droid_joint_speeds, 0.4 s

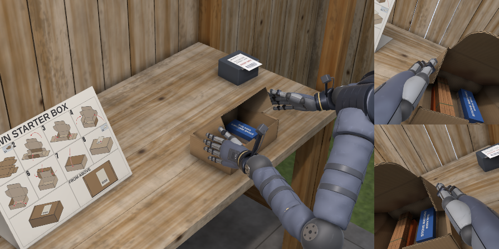R joints 29 37 -71 121 -14 -45 132, 456 36 106, 21 86 -47, 97 -24 0, 28, tips 55 103 74, 27 143 97, 3 150 105, -18 145 97, -40 123 86. L joints -30 49 2 126 39 -18 74, 433 237 103, 38 -79 -48, -91 -42 -1, 27, tips 56 -104 74, 26 -143 96, 3 -149 107, -17 -142 101, -40 -121 88. Torso joints 734. Base. Camera -476 1336 1180, 59 -57 -58, -69 -72 1

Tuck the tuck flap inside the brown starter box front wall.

[-0.30, 0.37, 0.43, 0.14, -0.19, 0.41, 0.54, 0.69, 0.000, 0.000, 0.000, 0.000, 0.000, 0.000, 0.000, 0.000, 0.000, 0.000, 0.000, 0.000, 0.000, 0.000, 0.000, -0.18, 0.22, 0.24, 0.02, 0.21, 0.09, 0.09, 0.70, 0.000, 0.000, 0.000, 0.000, 0.000, 0.000, 0.001, -0.005, -0.008, 0.001, 0.010, 0.010, 0.000, 0.000, 0.000, 0.001, 0.000, 0.000, 0.000]
